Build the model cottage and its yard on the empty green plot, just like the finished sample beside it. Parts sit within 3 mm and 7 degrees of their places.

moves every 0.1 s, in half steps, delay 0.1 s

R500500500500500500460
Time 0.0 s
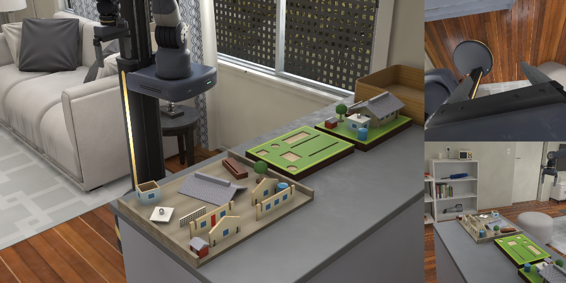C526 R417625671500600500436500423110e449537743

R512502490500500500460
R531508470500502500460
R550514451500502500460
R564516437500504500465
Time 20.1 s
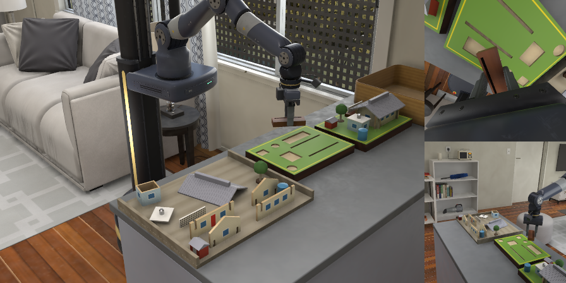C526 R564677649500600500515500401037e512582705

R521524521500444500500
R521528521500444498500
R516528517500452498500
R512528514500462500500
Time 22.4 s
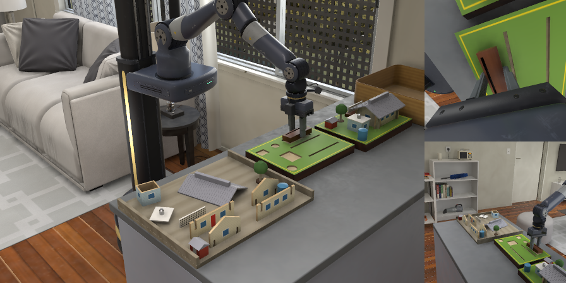C526 R572691655506600497563494422037e517587706

R494502501
R492500501
R494498501502500500500
R496498501501500504500
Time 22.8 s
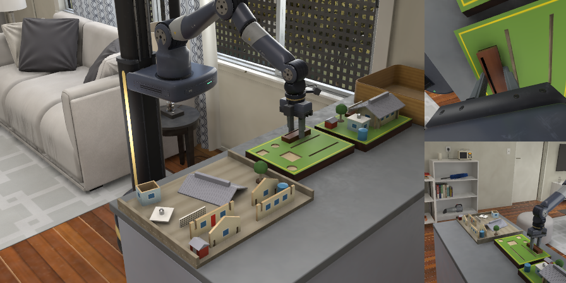C526 R571692655506600498563494423037e517587705

R496500501503500507500
R498502502505498507500
R498504502503498507500
R500506500501500504500
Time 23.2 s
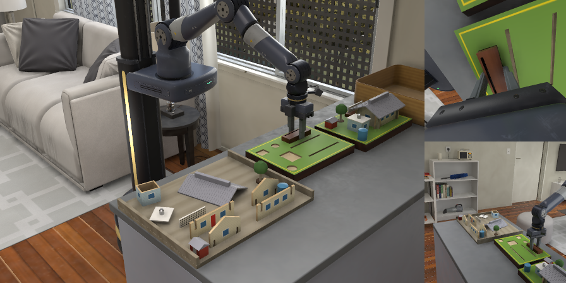C526 R571692655501600500563499423037e518590705

R500506500
hold
hold
R498498500
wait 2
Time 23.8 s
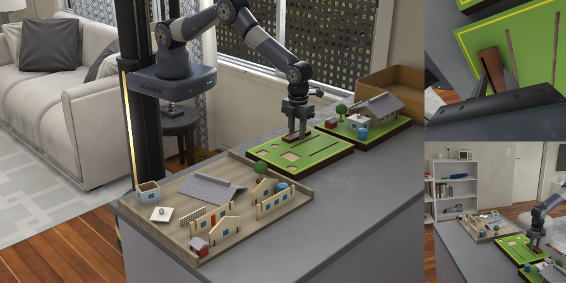C526 R571693655501600501563500422037e518591704

hold
R498498502500500500515
hold
hold
hold
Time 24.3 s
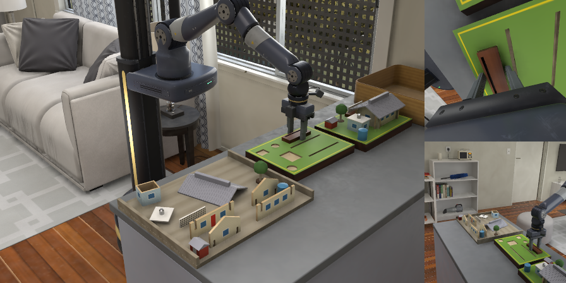C526 R571693655501600501563500422052e518591705

hold
R500494500
R500482502
R498462502
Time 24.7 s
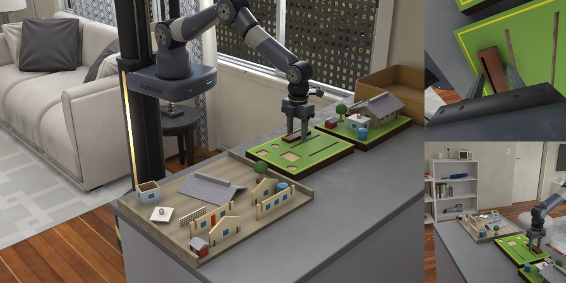C526 R571691655501600501563500422052e518590705

R498442502500498500500
R496422499
R494408499500498500500
R490404497
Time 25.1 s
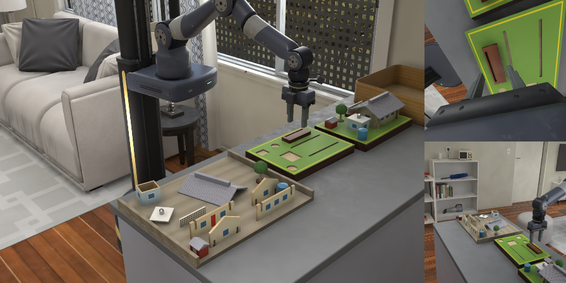C526 R571676655501600500564500423052e515581708

R484416496500498502500
R469450491500498502500
R461482490
R467504491
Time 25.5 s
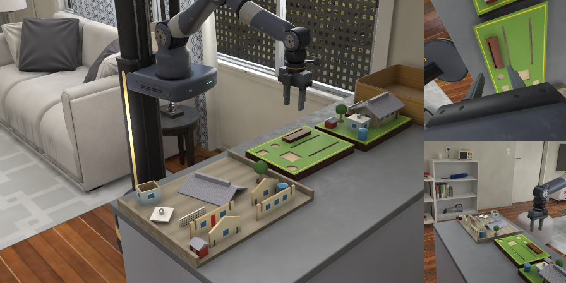C526 R565664653500600500565500424052e510574709

R479514495
R490512499
hold
hold
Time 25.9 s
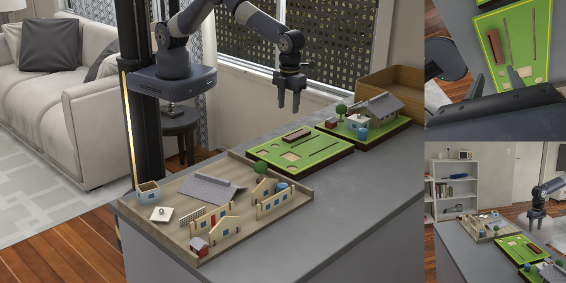C526 R563666652500600500565500424052e509574708

hold
B501499500
B503494500
R498498500 B507485500
B512476499
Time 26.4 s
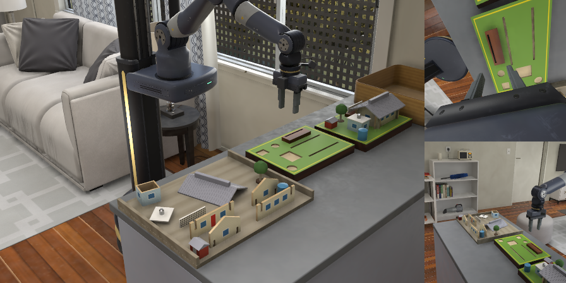C526 R562666649500600500565500424052e509574705

B516468499
B519462499
B522455499
B525450499
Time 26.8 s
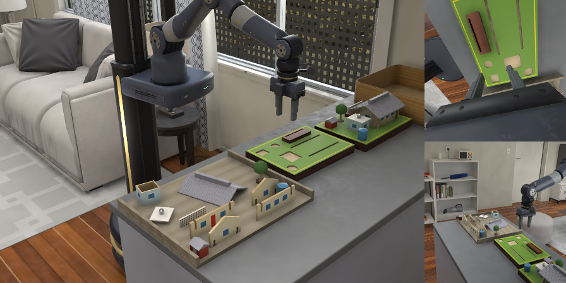C526 R557666630500600500565500424052e504574687

B527446499
B529442499
B530440499
B529441499
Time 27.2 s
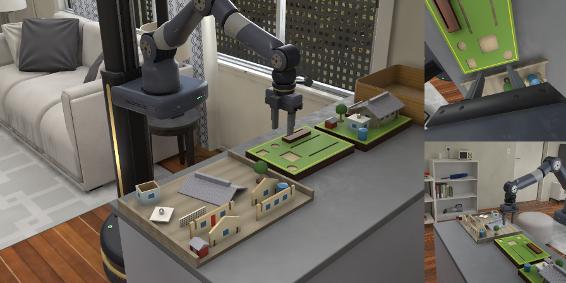C526 R550666603500600500564501424052e497574659

B530439498
B529441498
B527444499
B525449499
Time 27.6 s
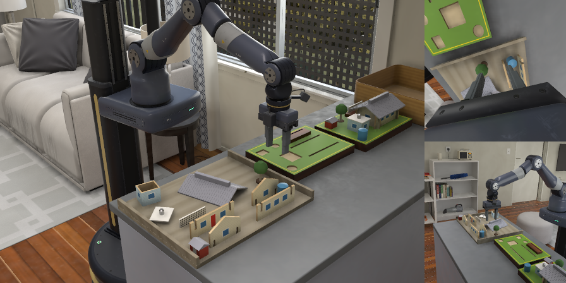C526 R543666574500600500564501423052e490574631

B523455499
B520460499
B516468499
B512476500
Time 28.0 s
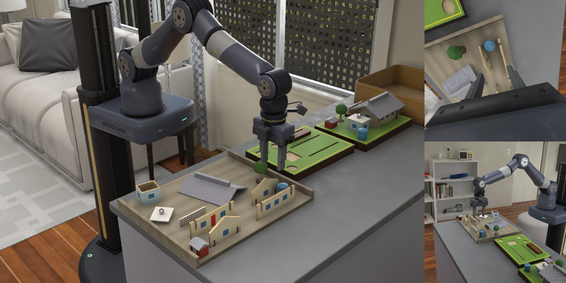C526 R537666554500600501564501423052e485574612

B508483500
B504492500
hold
hold
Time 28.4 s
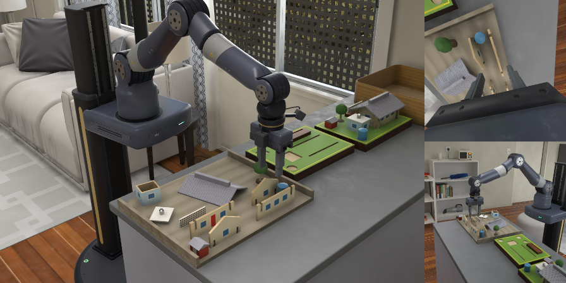C526 R536666550500600500564500423052e484574607

hold
hold
R504514501500500500470
R510532501
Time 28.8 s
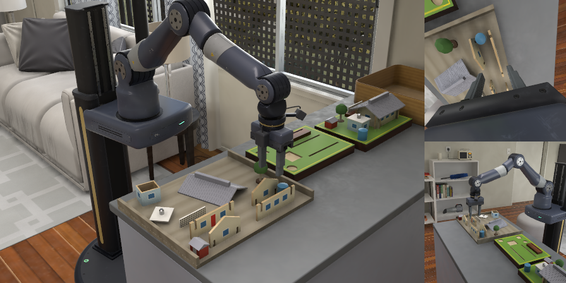C526 R537667550500600500564500423052e484575607

R514548502500498500500
R512554502
R510556501498498500500
R506558503
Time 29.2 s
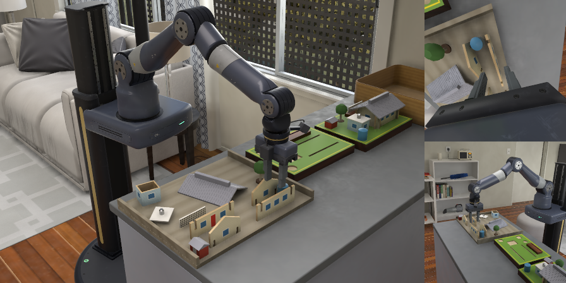C526 R540679550499600500565501424032e488582604

R504552503
R500546500
R498538500
R498532500
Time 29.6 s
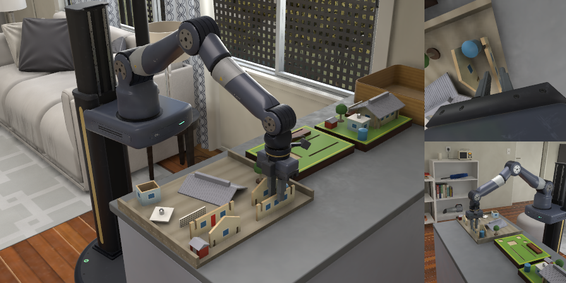C526 R541690550499600500565500424022e490588602

R498524502
R498514502
R498508502
hold
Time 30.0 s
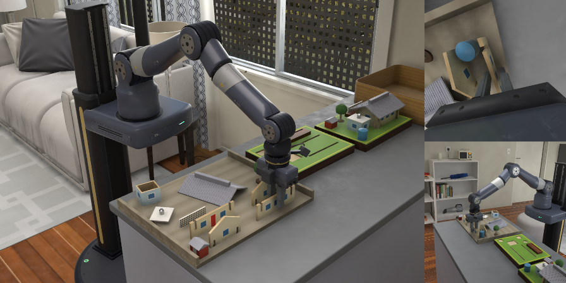C526 R541694550499600500565500424022e491590602

hold
hold
R498498500500500500478
hold
hold
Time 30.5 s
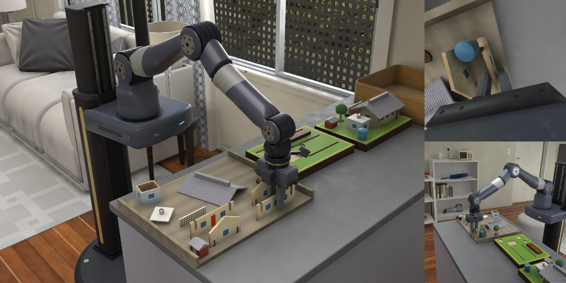C526 R541694550499600500565500424011e491590602

hold
hold
hold
R500496502
R500492502
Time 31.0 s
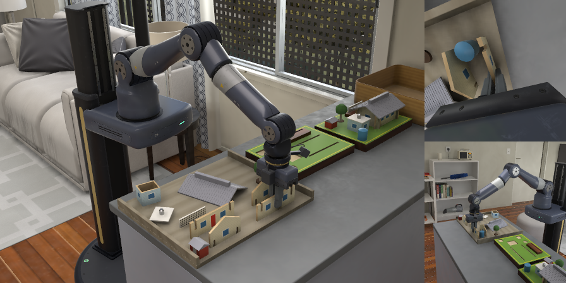C526 R541694550499600500565500424005e491590602

R498486500
R498480500
R498468502
R498452502
